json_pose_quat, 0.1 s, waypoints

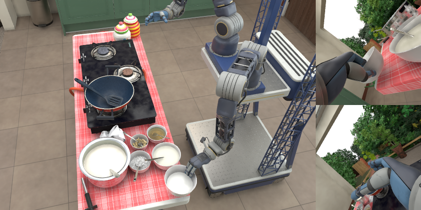R 580 -208 450, 29 95 9, 96 -29 2, 81, tips 13 -10 103, 18 89 104, 3 90 105, -11 90 102. L 595 478 79, 49 19 -85, -79 -32 -52, 0, tips 14 -32 104, 18 -42 105, 4 -41 103, -11 -41 102. Camera 909 1108 1247, -17 -66 -73, -97 24 1
{"right": {"position": [0.580, -0.208, 0.450], "rotation": [0.433, -0.538, -0.409, -0.597], "gripper": 0.081, "thumb": [0.013, -0.010, 0.103], "index": [0.018, 0.089, 0.104], "middle": [0.003, 0.090, 0.105], "ring": [-0.011, 0.090, 0.102]}, "left": {"position": [0.595, 0.478, 0.079], "rotation": [0.224, -0.798, 0.538, -0.153], "gripper": 0.000, "thumb": [0.014, -0.032, 0.104], "index": [0.018, -0.042, 0.105], "middle": [0.004, -0.041, 0.103], "ring": [-0.011, -0.041, 0.102]}}

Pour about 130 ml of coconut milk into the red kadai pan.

{"right": {"position": [0.580, -0.209, 0.450]}, "left": {"position": [0.596, 0.478, 0.095], "rotation": [0.229, -0.796, 0.537, -0.156], "thumb": [0.018, -0.065, 0.084], "index": [0.015, -0.020, 0.093], "middle": [0.004, -0.036, 0.100], "ring": [-0.010, -0.037, 0.100]}}
